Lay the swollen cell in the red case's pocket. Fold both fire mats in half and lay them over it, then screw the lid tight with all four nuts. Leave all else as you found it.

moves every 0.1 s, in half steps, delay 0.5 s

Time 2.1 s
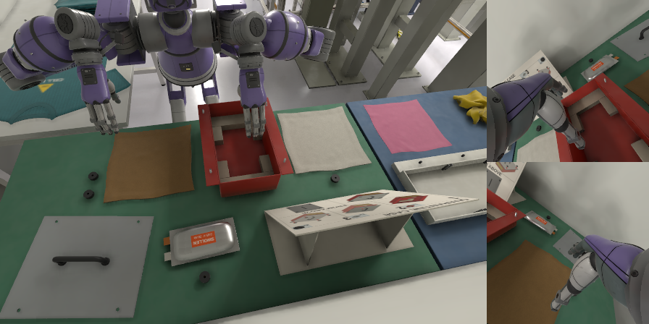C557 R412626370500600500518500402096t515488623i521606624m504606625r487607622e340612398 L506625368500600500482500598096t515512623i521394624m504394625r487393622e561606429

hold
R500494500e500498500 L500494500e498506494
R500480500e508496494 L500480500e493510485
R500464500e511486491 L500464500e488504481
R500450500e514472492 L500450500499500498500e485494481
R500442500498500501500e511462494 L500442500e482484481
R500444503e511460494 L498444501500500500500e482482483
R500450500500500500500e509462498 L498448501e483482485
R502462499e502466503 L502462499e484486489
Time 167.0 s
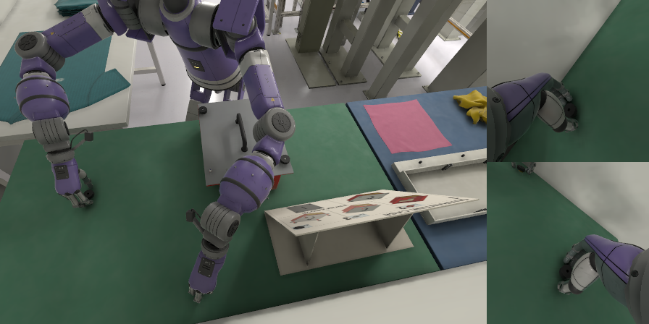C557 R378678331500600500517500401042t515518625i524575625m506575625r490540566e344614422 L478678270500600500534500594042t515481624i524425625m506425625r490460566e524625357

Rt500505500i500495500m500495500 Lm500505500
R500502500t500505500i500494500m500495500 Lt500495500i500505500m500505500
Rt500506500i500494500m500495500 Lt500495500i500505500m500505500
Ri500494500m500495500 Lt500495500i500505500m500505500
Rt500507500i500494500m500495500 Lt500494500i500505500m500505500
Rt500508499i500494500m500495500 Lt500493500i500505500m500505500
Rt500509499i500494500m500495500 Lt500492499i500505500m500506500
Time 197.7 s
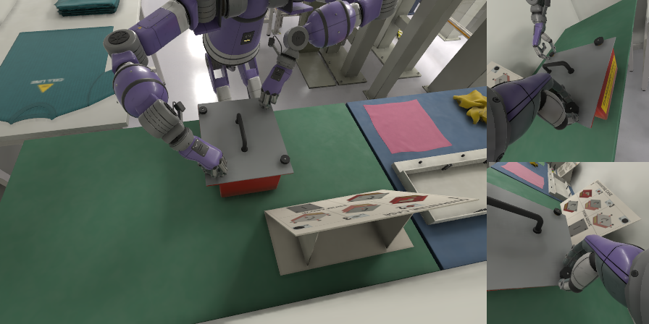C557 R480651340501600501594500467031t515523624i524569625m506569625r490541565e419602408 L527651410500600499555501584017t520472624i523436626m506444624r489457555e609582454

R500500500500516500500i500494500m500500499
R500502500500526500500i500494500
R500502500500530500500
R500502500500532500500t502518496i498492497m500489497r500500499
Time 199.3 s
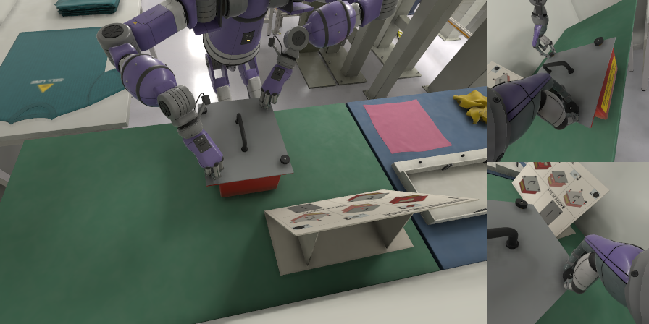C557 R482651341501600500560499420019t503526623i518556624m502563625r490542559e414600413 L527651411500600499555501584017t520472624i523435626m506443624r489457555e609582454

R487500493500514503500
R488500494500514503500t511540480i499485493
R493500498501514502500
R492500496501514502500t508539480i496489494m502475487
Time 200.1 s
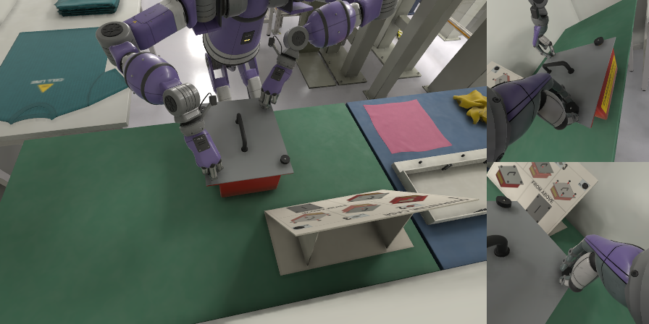C557 R481651340501600500548499412014t515529623i524553623m503563625r490543556e414599412 L527651411500600499555501584017t520472624i523435626m506443624r489457555e609582454

R492500496501534502500i496489495m499473486
R492500496501532502500
R492500496501526502500
R492500496503520500500i496492496
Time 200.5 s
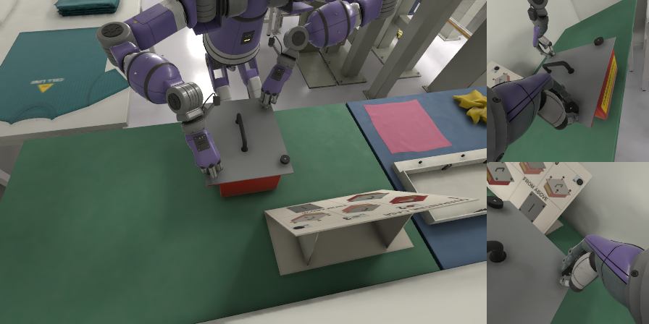C557 R481651340501600500540499408014t514529623i525552623m506564626r490543556e414600412 L527651411500600499555501584017t520472624i523435626m506443624r489457555e609582454

R489500496503516500500
R489500496501516502500t516539480m499473486
R488500497501516502500m499474487
R488500497503516500500t517539480m499472485
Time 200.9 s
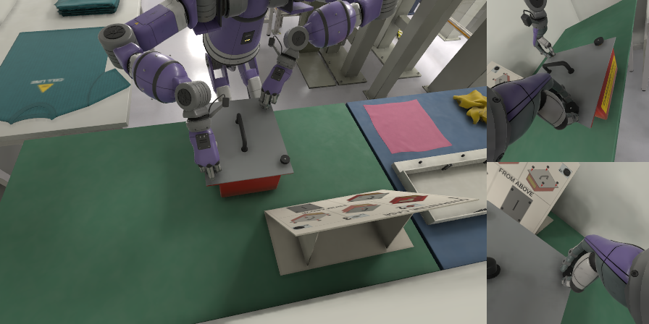C557 R481651340500600499521499402013t510529623i524550622m506565626r490543556e416600411 L527651411500600499555501584017t520472624i523435626m506443624r489457555e609582454

R488500497503514500500
R488500497502514503500
R488500497502514503500t519539480m497472486
R488500497503516500500
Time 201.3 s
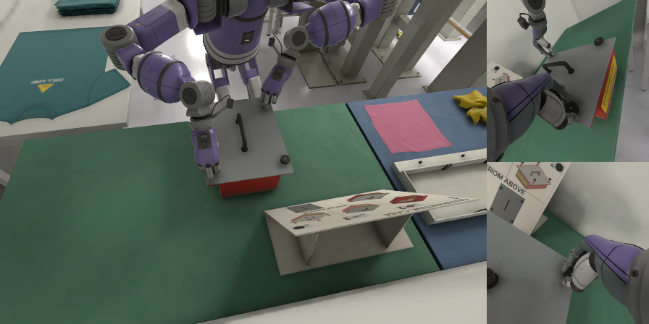C557 R482651340501600499512499401014t509529623i522550623m506565626r490543556e417600410 L527651411500600499555501584017t521472624i523435626m506443624r489457555e609582454

R488500497503516500500
R486500498501516502500t499532484i497485493m496471487
R489500506504522502500t495520489
R489500509504526502500i496480491m496475488
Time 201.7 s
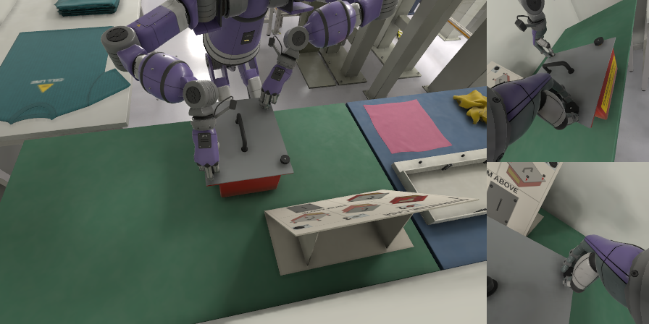C557 R482651340500600499505499400013t509530623i522550623m507566626r490543556e418601409 L527651411500600499555501584017t521472624i523435626m506443624r489457555e609582454

R492502509504520502500t496521488i495478490m496474487
hold
Rt496522487i494476489m497473485
R491504512501502502500t497522487i494474488m497473485
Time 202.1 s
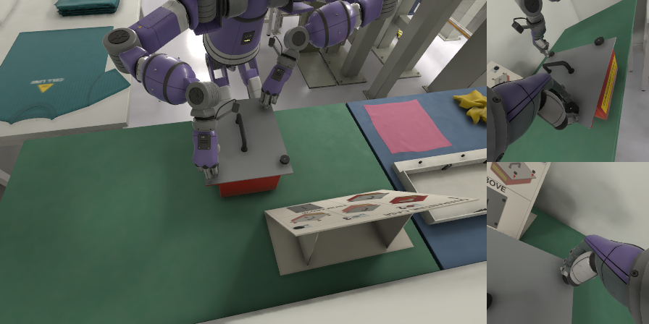C557 R481651339501600499493499400000t525550617i523553624m509560626r490543556e420601407 L527651410500600499555501584018t520472624i523435626m506444624r489457555e610582454

Rm497473485
Ri494473487m497473485
Rt499523486i493472487
R500498503500500500500m496473484 L500498503500500500500
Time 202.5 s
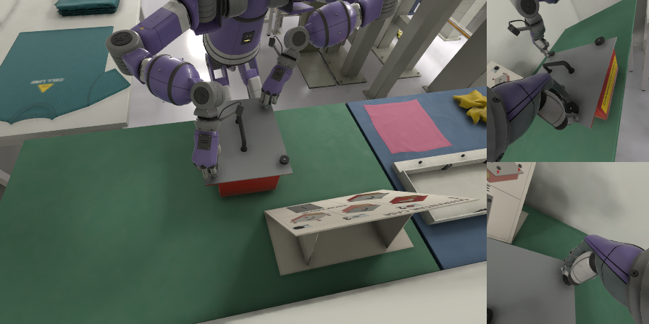C557 R481651338501600499485500401000t523551617i524556626m507559627r490543556e421601406 L527651410500600499555501584018t520472624i523436626m506444624r489457555e610582454

Rm496472484
R498500507t499524485i491471487 Lt490460480
hold
Rt500525484i490471486m497475485
R499498511t501523485i492474488m497477485
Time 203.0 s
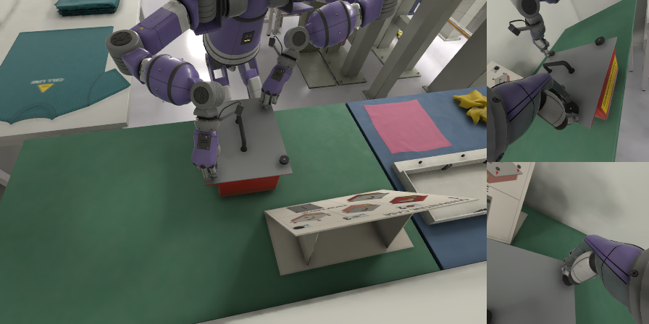C557 R481650338501600498485499401000t522551618i525556627m508558627r490543556e421602407 L527651410500600499555501584018t520472624i523436626m506444624r489457555e610582454

R499492511t498509494i496488496m498489492r500498503
R497486510t496484503i500506500m500509499r500497507
R497476510501498502500t495470505i500514500m500516500r500499507
R498474507501492502500t495470504i500518500m501518499r500499506
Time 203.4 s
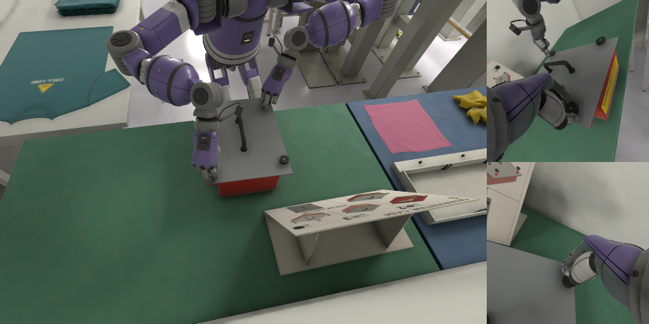C557 R481650337502600497485498401000t520550619i525555627m507553626r490543556e421602406 L527651410500600499554501584018t520472624i524435626m506443624r489457555e610582454

R498482504501482502500t496478502i500516500m500512499r500499504 L498500501
R500488500501474502500t499493500i499507499m500504499
R498494501501466502500t500500501
R495498504502462499500
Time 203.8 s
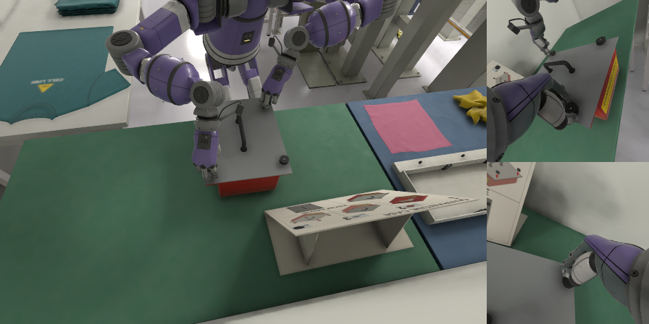C557 R482649337502600498485498401000t519545619i525556627m506558626r490541561e421601406 L527651410500600499554501584018t519472624i524435626m506443624r489457555e610582454

R495500504502462499500t501502500i500500499
R495500504500462500500t501501500
R498500504500462500500t501501500i500499499
R497500502500460500500
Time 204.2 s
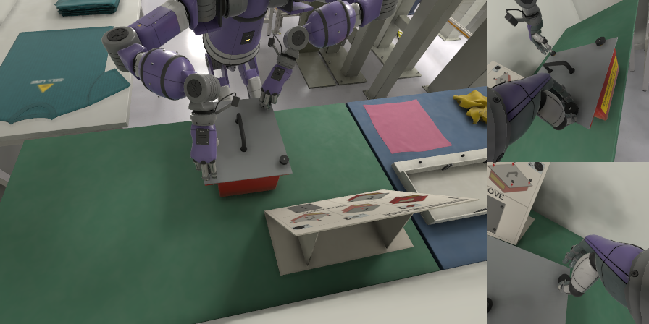C557 R481645338501600498499498400040t514518623i524573627m506573625r490540566e419600408 L527651411500600499554501584018t517471624i524435626m506442625r489457555e610582454

R497500502501460502500
R495500504501462502500
R497500502500462500500
R497500502502462499500
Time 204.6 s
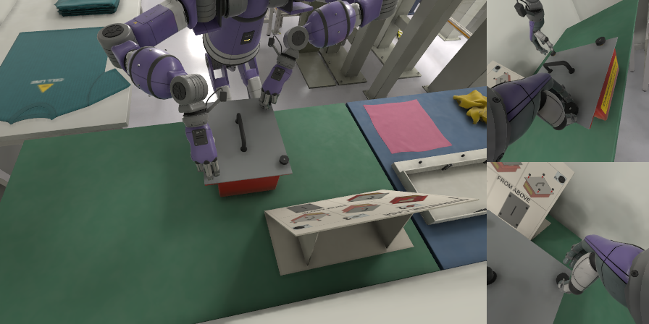C557 R480645339501600499530499405037t515521624i524573626m506573625r490540566e415599412 L527651411500600499554501584018t517471624i524436626m506442625r489457555e610582454

R495500504502462499500
R497500502500460500500
R497500502501462502500e505496496
R498500504501462502500
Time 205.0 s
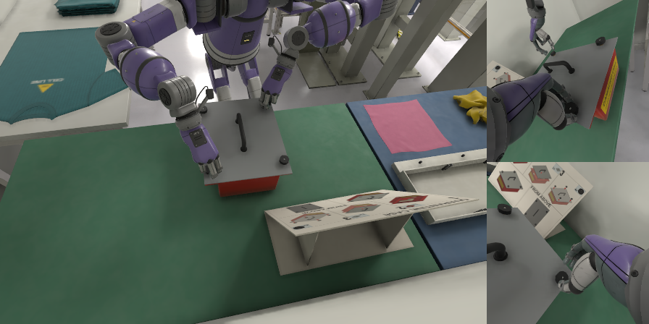C557 R480645340500600500553500415036t515521624i524572625m506573625r490540566e413599413 L527651411500600499554501584018t517471624i524436626m506442625r489457555e610582454

R497500502500464500500 Lt493461481m499514494
R497502502500466500500
R497500502500474500500
R498500501500484500500
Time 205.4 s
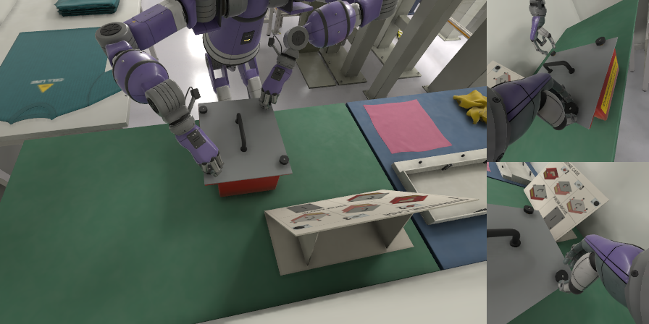C557 R479645340501600501574500433036t515521624i524572625m506573625r490540566e413600413 L527651411500600499554501584018t517471624i524436626m506442625r489457555e610582454

hold
R500500500
hold
hold
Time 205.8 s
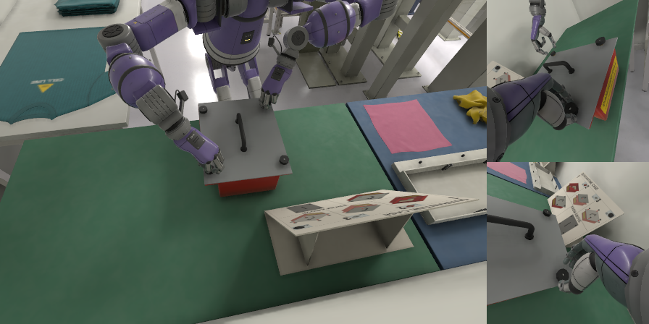C557 R478645341500600501589500454036t515521624i524572625m506573625r490540566e415600411 L527651411500600499554501584018t516471624i524436626m505442625r489457555e610582454

R502506499i500499500m500499500e500514497
R502514496498500501500t500499500m501500500
R502522496t501510499i499495499m500495499r500501499
R501520494t500501500i500498500m500498500r501500500
R502524499t500504500i500497500m500497500 Lt494461481m500515492
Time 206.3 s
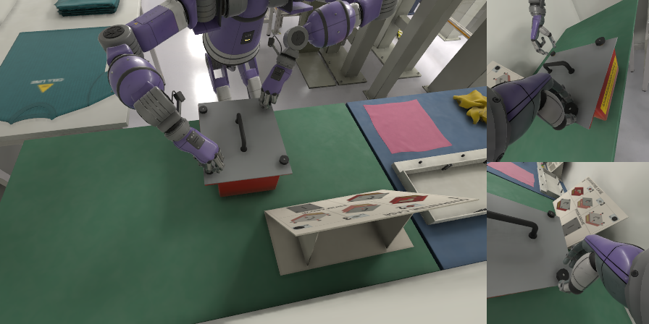C557 R478645341500600501591500458036t515521624i524572625m506573625r490540566e416600410 L527651411500600499554501584018t515471624i524436626m505442625r489457555e610582454

R502516499t501518495i499490498m499491497r500500498
R502508499t500503500i500499500m500498500r499500500
Rt499496501i500504501m500503501r500500501
Ri500505501
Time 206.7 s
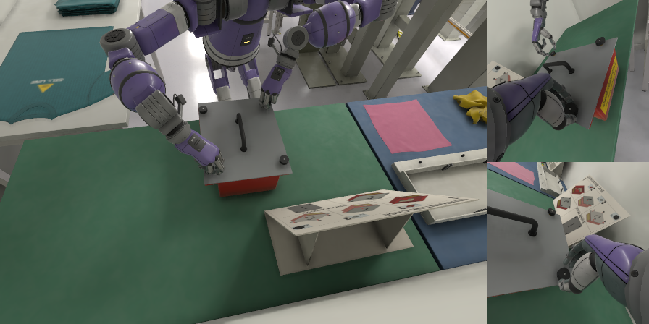C557 R478648340500600500591500458029t515525624i524569625m506570625r490540566e416602410 L526651411500600499554501584018t515471624i524436626m505441625r489457555e610583454

Rt499496501
Rt500499501i500501500 Lm499514493
hold
Rt500507500i500495500m500496500
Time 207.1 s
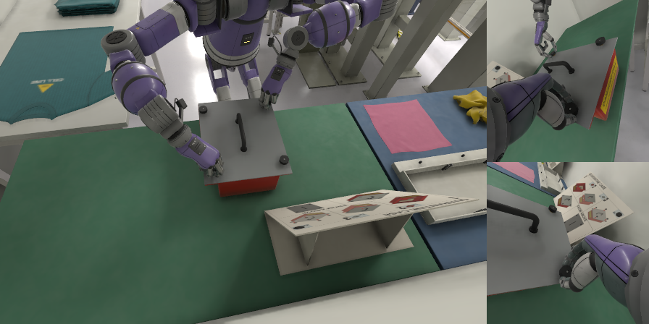C557 R478651340500600500591500458024t515527624i524566625m506567624r490540565e417603410 L527651411500600499554501584018t515471624i524436626m506441625r489457555e610583454

R500500500500502500500t500508499
Rt500507499i500494500m500495500
R501500502500504500500t500502499i500494500m500495500
Rt502517495i499492497m500493497r500500498
R500502500500504500500t504533488i498486495m499487494r500500497
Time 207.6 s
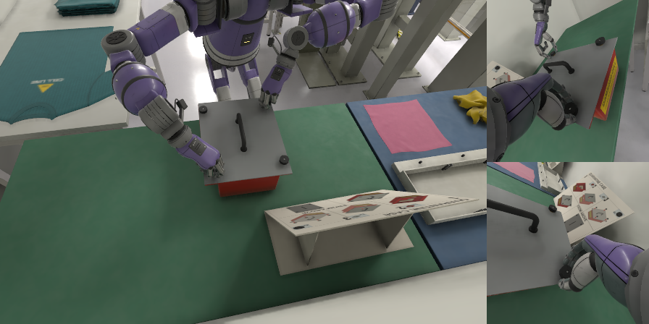C557 R478651340500600500591500458029t515525625i524569626m506568625r490540566e417603410 L526651411500600499554501584018t514471624i524436626m505442625r489457555e610583454

R500500500500510500500t505537485i498485494m499485493r500500497
R500500500500520500500t504532487i498487495m499487494r500500497
R502500499500528500500t505535484i497485494m500484492r500500497
R502500499500532500500t507539482i496483493m500481491r500500497
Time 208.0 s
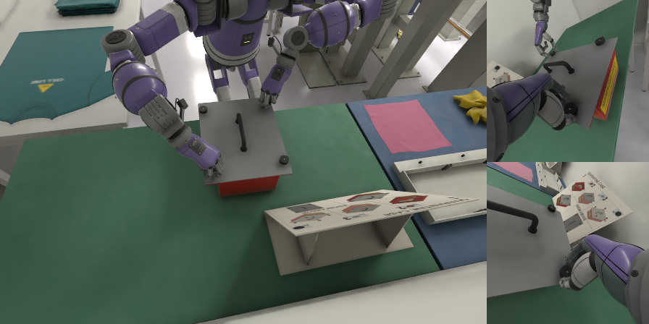C557 R479651340500600500590500456023t514526625i524564626m506565626r490540566e416603410 L526651411500600499554501584018t514471624i524436626m505442625r489457555e610583454

R500500497498532501500t509542479i496481492m499479490r500500497
R500500497498532501500r500501497
R499500496499534498500
R498498494499534498500t514542479i497482493r500501498
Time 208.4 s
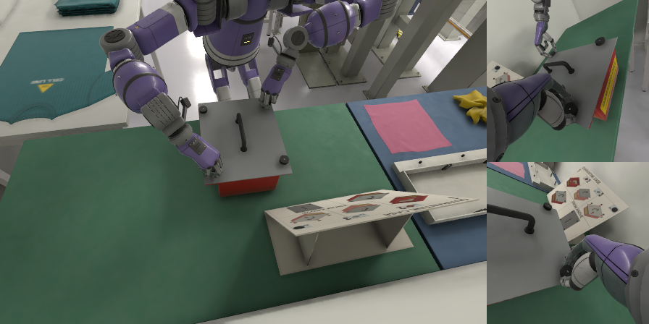C557 R478651341499600501584501445020t512530624i524563625m506566625r490540562e415603412 L526651411500600499554501584018t514471624i524436626m505441625r489457555e610583454

R498498494500532500500
R496498495498534501500t517541478m500479489r499501499 Lt495462482i496526489m501515493
R495498494498530501500
R495498494498522501500t520541478m501478489r500501499
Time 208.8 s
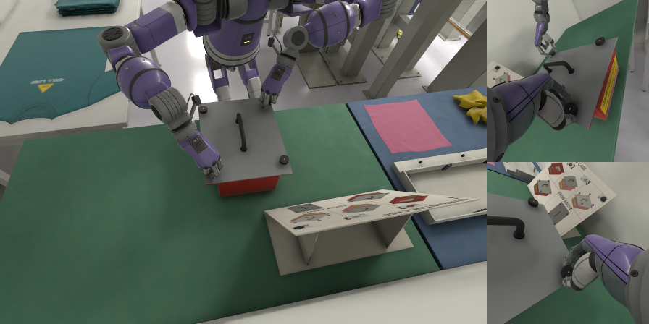C557 R479651341500600500569501428018t507530624i524561624m505566625r490541558e413602413 L526651411500600499554501584018t514471624i524436626m505441625r489457555e610583454

R495498494500516500500
R495498494500514500500t523541478 Li497527488m499514493
R496498495498514501500
R498498497498514501500t523541478i495482492m494477489
